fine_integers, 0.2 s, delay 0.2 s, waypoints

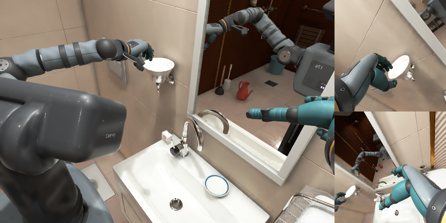R 385 -136 1438, 25 85 -46, 95 -32 -7, 96, tips 15 -12 123, 21 106 124, 4 106 125, -13 107 122, -28 104 102. L 496 422 1280, 45 29 -85, -83 -22 -51, 36, tips 15 -21 124, 21 -73 125, 4 -72 125, -12 -73 122, -27 -75 109. Camera 74 -224 1627, 51 61 -60, 78 -63 3
38474,-13635,143778,-18425,-12663,-10606,9600,1492,-1201,12307,2112,10563,12425,393,10631,12533,-1256,10666,12163,-2815,10434,10224,49617,42154,127989,-21016,15365,-2657,3622,1504,-2108,12435,2097,-7259,12546,408,-7203,12515,-1245,-7292,12165,-2734,-7531,10936

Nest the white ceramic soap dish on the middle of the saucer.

38504,-13596,143811,-18411,-12670,-10615,9600,1492,-1200,12307,2112,10562,12425,393,10631,12533,-1256,10666,12164,-2815,10434,10224,50140,42356,127515,-20938,15364,-2681,3638,1533,-2061,12417,2094,-7276,12549,411,-7219,12520,-1247,-7318,12160,-2747,-7613,10922
